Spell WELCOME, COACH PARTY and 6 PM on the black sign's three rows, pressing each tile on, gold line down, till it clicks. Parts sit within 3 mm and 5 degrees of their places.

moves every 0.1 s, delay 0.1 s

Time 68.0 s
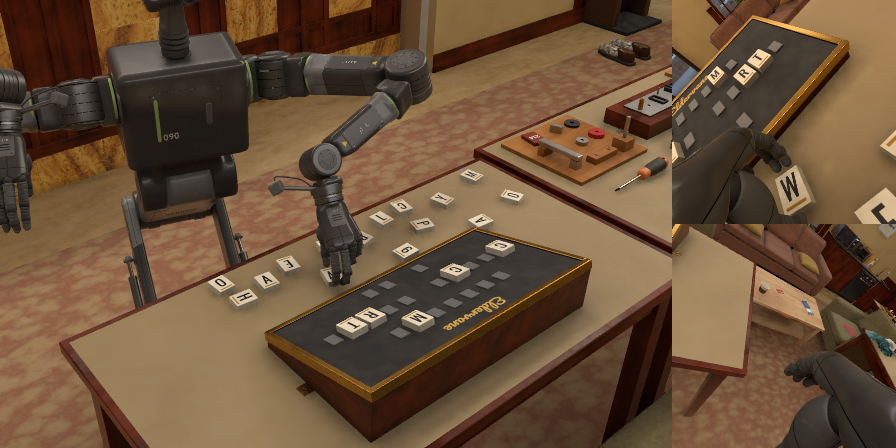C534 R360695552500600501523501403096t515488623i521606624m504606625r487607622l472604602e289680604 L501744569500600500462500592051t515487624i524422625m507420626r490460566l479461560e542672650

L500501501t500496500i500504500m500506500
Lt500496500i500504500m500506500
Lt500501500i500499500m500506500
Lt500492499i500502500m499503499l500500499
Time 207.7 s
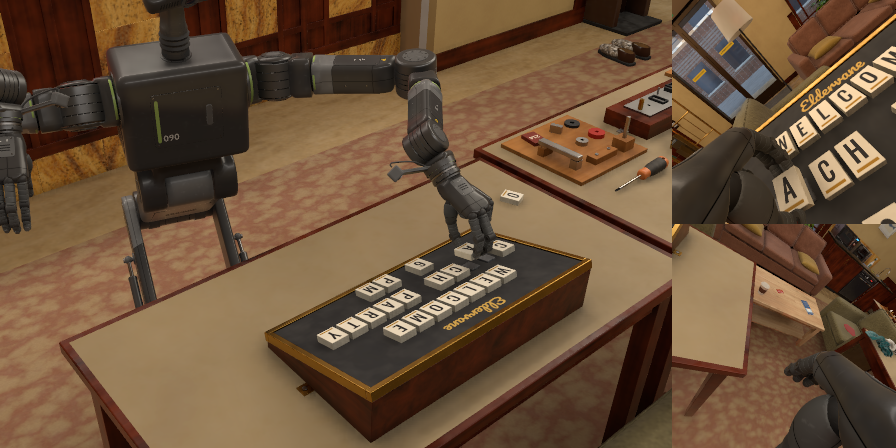C534 R360695552499600501523501403096t515488623i521606624m504606625r487607622l472604602e289681603 L568723560518597481440526576040t515484624i524429625m506428625r490458556l478458551e547678667

hold
hold
hold
L500505500
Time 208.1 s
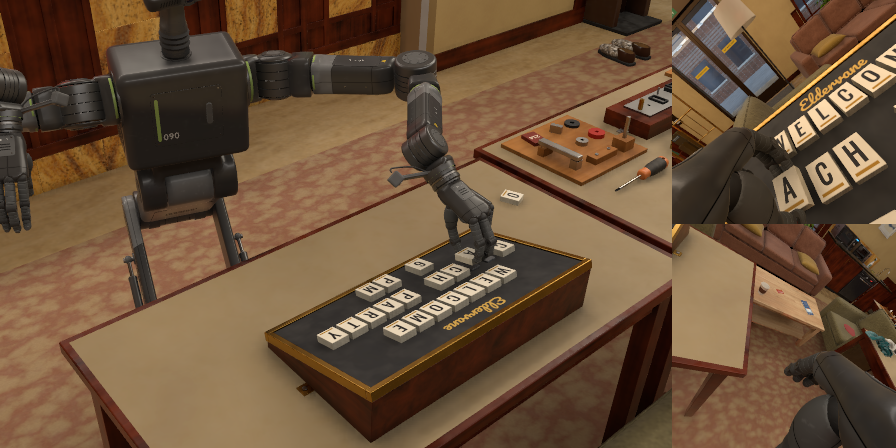C534 R361695553499600501523501403096t515488623i521606624m504606625r487607622l472604602e289680604 L568724559518596481439526575040t515484624i524429625m506428625r490458556l478458551e547678666

L501510500501500501500
L501510500
L501507499
L501506499
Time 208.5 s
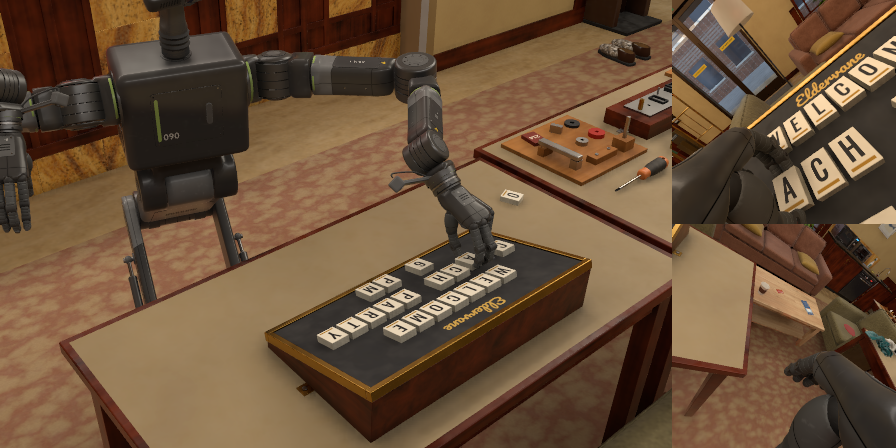C534 R361695552499600501523501403096t515488623i521606624m504606625r487607622l472604602e289680604 L568727559517597482439525575040t515484624i524429625m506428625r490458556l478458551e547679665

L501505500
L500504500
hold
L501504500
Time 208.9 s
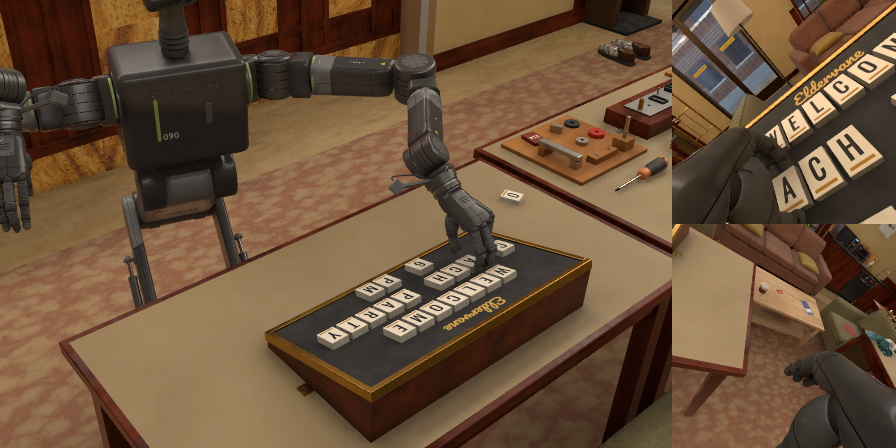C534 R360695553500600500523500403096t515488623i521606624m504606625r487607622l472604602e289680604 L568729558517597481439526575040t515484624i524429625m506428625r490458556l478458551e547680665

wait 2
L500502501t501487498i499506499m500506498
L500500501t500501500i500501500m500501500
L500500501i500499500m500499500
L500499501t500501500i500498500m500499500
Lt500501500i500498500m500498500
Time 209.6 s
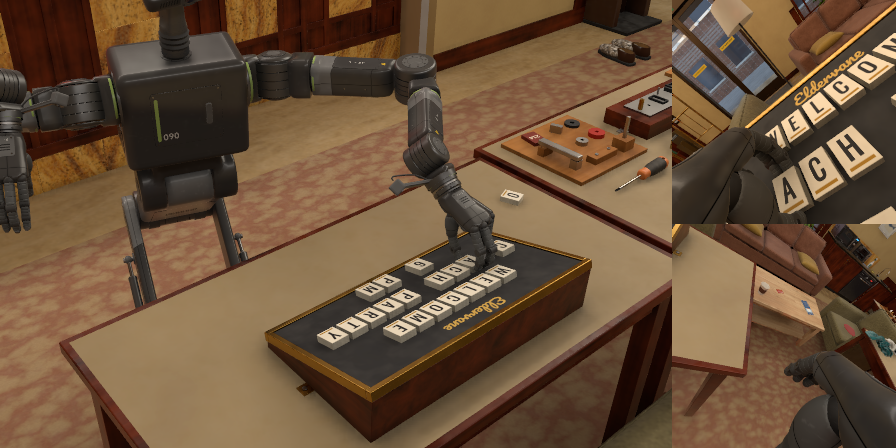C534 R360695552500600501523501403096t515488623i521606624m504606625r487607622l472604602e289680604 L568728558517597481439525575044t515486625i524428625m506427625r490458556l478458551e547680665

L499497502t500502500i500497500m500497500
L498491503t500507500i500491500m500490500r500500503l500502502
L497485505t500509500i500487500m500487500r500501504l500501503
L492488511503500502500t500506500r500503504l501502506
L487496517505500505500t500502500r500501505
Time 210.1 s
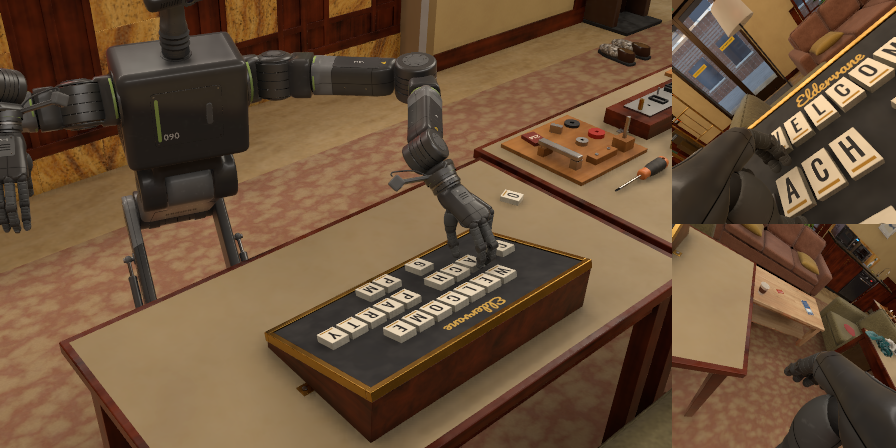C534 R361695552500600501523501403096t515488623i521606624m504606625r487607622l472604602e289680604 L568726559517597482439525575060t515492625i524417625m506417625r490458559l478460553e547679666

L485502520506501507500r500500504l500500503
L487507519506501507500r500499503l500500502e501496509
L493511511504501505500r500500502
L498513503r500500502
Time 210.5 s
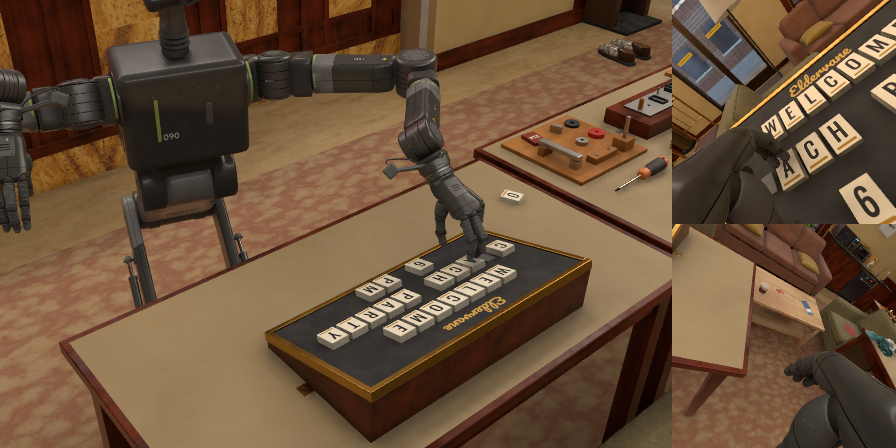C534 R361695552500600501523501403096t515488623i521606624m504606625r487607622l472604602e289680604 L562726567509599489438514577067t515495625i524413625m506412625r490459564l478460558e548678670

L502518498l500500501
L503525497r500500501
L503525497i500499500m501499501
hold
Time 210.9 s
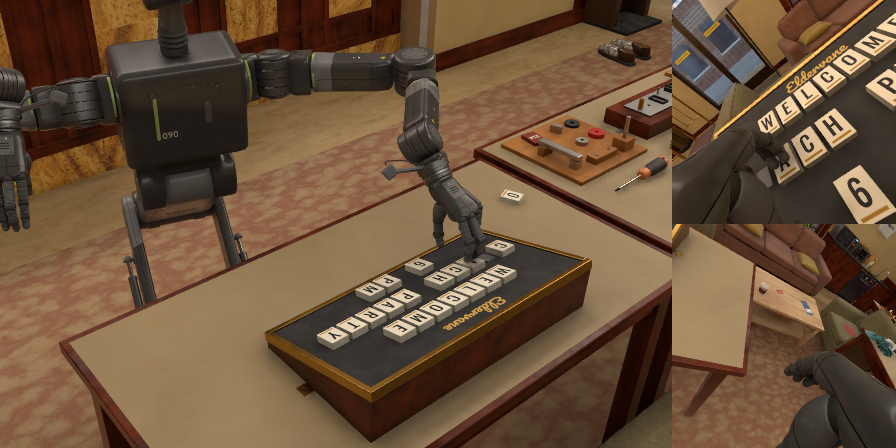C534 R360695553500600500523500403096t515488623i521606624m504606625r487607622l472604602e289680604 L562728567509599487438516577066t515495625i524414625m505414624r490459566l478461559e548679671

Li500498501m502498502
L502523499506500503500i500497501m502497502
Li500495501m502495502
L502524500i501494501
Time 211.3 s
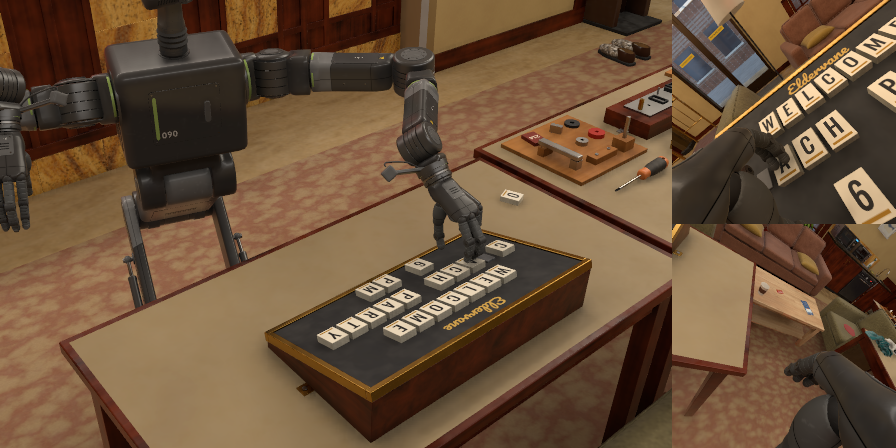C534 R360695553500600500523500403096t515488623i521606624m504606625r487607622l472604602e289680603 L562728567510598485438518576064t515495625i523416625m506416624r490460566l478461560e548679671

L501516501m502494503
L499503504i502493501m502494503
L501493510i501493501m501494502
L506486520504498503500i501497500
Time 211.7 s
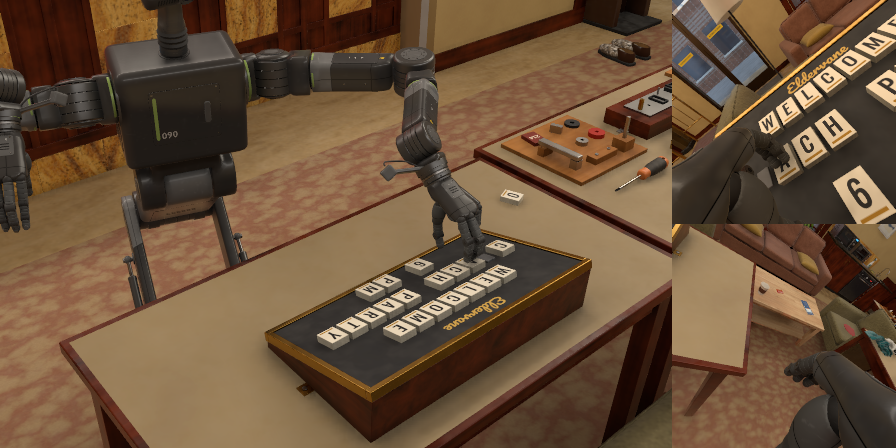C534 R360695553500600500523501403096t515488623i521606624m504606625r487607622l472604602e289680603 L562728567510599487438516577068t515495625i524412626m507412625r490460566l478461560e548679671

L514484534503496503500i500502500m500498500
L522488546502494503500i499504499m499503499
L527495551502493503500m499504499
L531500552502493502500
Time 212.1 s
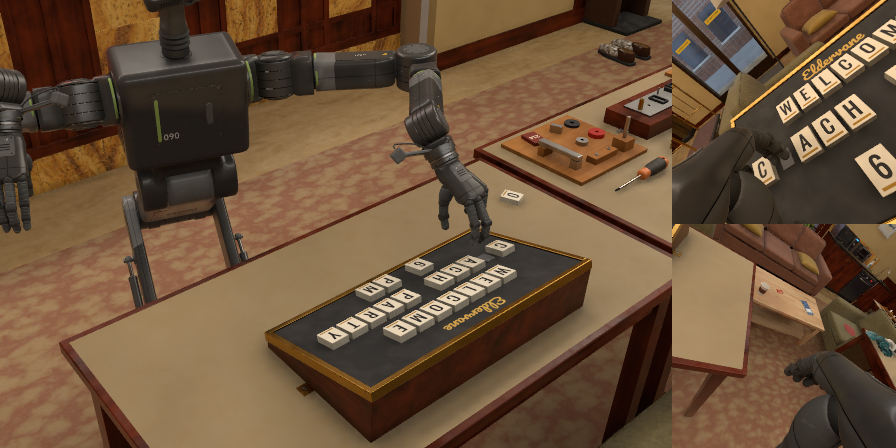C534 R360695552500600500523501403096t515488623i521606624m504606625r487607622l472604602e289680604 L567723579506599491434511574069t515495625i524411626m507409626r490460566l478461560e548679681

L531503551502493502500
L531504551502493502500
L530504551502493502500
L530506551502493502500
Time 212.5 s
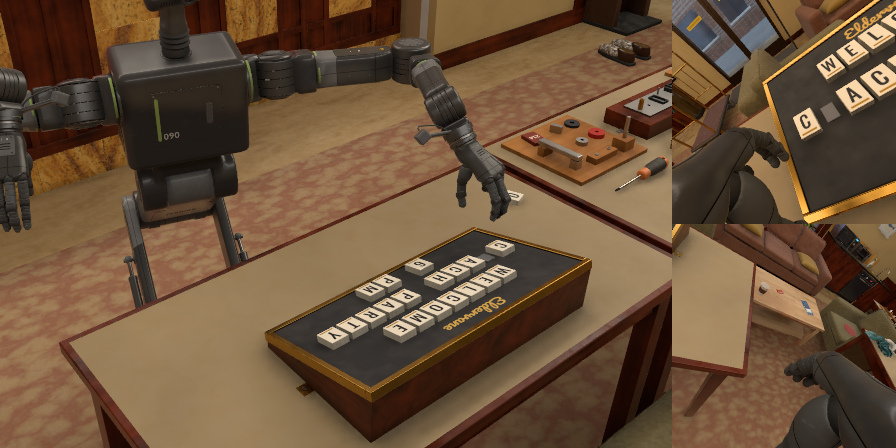C534 R361695553500600500523501403096t515488623i521606624m504606625r487607622l472604602e289680604 L579724601504600494426507567067t515495625i523412625m507412626r490460566l478461560e546682699

L530507551502493501500
L530508550502493501500e489509528
L530510549502493501500e490509525
Re501501499 L531512549502493502500e490510522
